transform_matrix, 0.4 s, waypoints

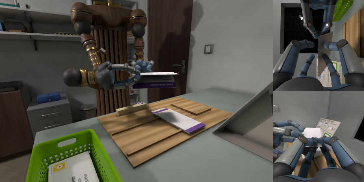R 763 -56 244, 32 95 2, 71 -22 -67, 3, tips 0 -11 177, 10 0 176, 1 11 176, -9 1 176. L 694 8 241, 94 -33 0, -23 -67 -70, 50, tips 0 35 179, 35 0 179, 0 -34 178, -35 0 179. Base. Camera 1309 -275 330, -90 35 -26, 37 93 -2
right matrix: 0.630 0.709 0.316 0.763 -0.223 -0.224 0.949 -0.056 0.744 -0.668 0.017 0.244; gripper: 0.003; thumb: 0.000 -0.011 0.177; index: 0.010 0.000 0.176; middle: 0.001 0.011 0.176; ring: -0.009 0.001 0.176
left matrix: -0.234 -0.230 0.945 0.694 -0.665 -0.671 -0.328 0.008 0.710 -0.705 0.005 0.241; gripper: 0.050; thumb: 0.000 0.035 0.179; index: 0.035 0.000 0.179; middle: 0.000 -0.034 0.178; ring: -0.035 0.000 0.179
base: 0.000 0.000 0.000

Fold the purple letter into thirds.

right matrix: 0.631 0.709 0.315 0.763 -0.223 -0.223 0.949 -0.056 0.743 -0.669 0.017 0.244; gripper: 0.000; thumb: 0.000 0.005 0.167; index: -0.009 0.003 0.164; middle: 0.006 -0.007 0.165; ring: 0.018 -0.002 0.155
left matrix: -0.195 -0.257 0.947 0.695 -0.673 -0.667 -0.320 0.008 0.714 -0.699 -0.043 0.241; gripper: 0.047; thumb: 0.000 0.032 0.179; index: 0.032 0.000 0.179; middle: 0.000 -0.032 0.178; ring: -0.036 0.000 0.179
